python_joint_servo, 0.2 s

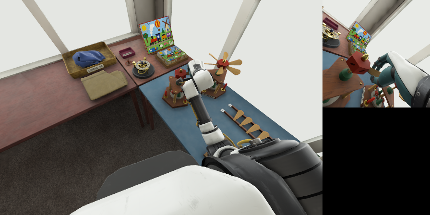R joints 9 18 106 -10 -52 21, 548 -380 234, 45 -26 -86, 85 -18 50, 20, tips 15 27 124, 24 61 125, 5 64 125, -10 43 56, -22 41 51. Torso joints 442. Base. Camera 58 -27 732, 52 -18 -83, -32 -95 0
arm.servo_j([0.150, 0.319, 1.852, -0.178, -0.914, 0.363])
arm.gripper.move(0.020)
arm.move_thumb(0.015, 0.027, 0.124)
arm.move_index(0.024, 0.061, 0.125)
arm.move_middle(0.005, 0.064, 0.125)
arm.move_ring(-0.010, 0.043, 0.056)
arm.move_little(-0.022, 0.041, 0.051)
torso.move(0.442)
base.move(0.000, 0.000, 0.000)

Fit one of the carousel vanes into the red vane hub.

arm.servo_j([0.172, 0.211, 1.831, -0.410, -0.984, 0.468])
arm.gripper.move(0.006)
arm.move_thumb(0.016, 0.045, 0.119)
arm.move_index(0.023, 0.053, 0.123)
arm.move_middle(0.005, 0.055, 0.121)
arm.move_ring(-0.010, 0.042, 0.056)
arm.move_little(-0.021, 0.041, 0.051)
